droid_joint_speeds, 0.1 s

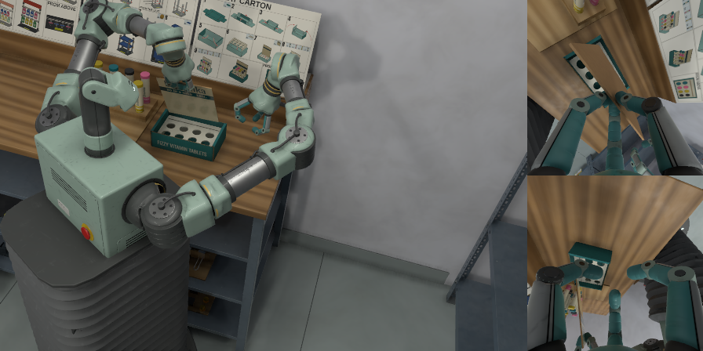R joints 103 16 -87 70 -99 111 7, 535 -7 190, -17 30 -94, -96 -26 9, 37, tips 0 -27 132, 23 13 133, -23 13 133. L joints 118 38 -85 124 -137 137 61, 445 196 259, 41 23 -88, 77 43 47, 0, tips 0 9 147, 5 -5 145, -6 -4 146. Torso joints 317. Base. Camera -488 -899 1232, 58 46 -68, 69 -72 11

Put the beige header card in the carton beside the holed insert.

[0.00, 0.01, 0.00, 0.00, 0.00, 0.00, 0.00, 0.73, 0.000, 0.000, 0.000, 0.000, 0.000, 0.000, 0.000, 0.000, 0.000, -0.06, 0.03, -0.06, 0.13, 0.00, -0.15, 0.20, 0.94, 0.000, 0.000, 0.000, 0.000, 0.000, 0.000, 0.000, 0.000, 0.000, 0.001, 0.000, 0.000, 0.00]
